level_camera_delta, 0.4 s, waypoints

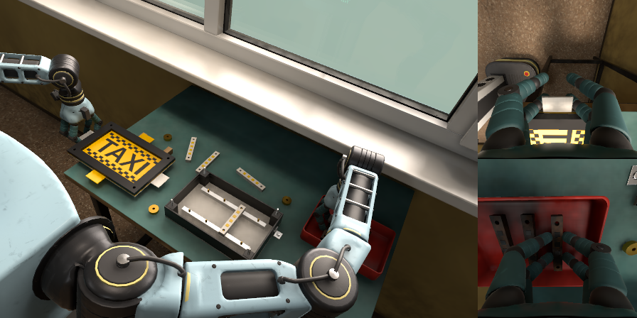R 306 703 474, 0 100 -1, -84 0 55, 13, tips 18 -14 131, 19 15 131, -19 15 131, -19 -14 131. L -392 717 746, 0 100 0, 54 0 84, 25, tips 19 20 131, 19 -20 131, -19 -20 131, -19 21 131. Base. Camera 731, 7 72 69, 100 -10 0

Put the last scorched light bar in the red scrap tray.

R500508499500500500487t501503500i500496498m500495499r500504499 L500499500500500500501t500500500i500500500m500505499r500494498 B500500500
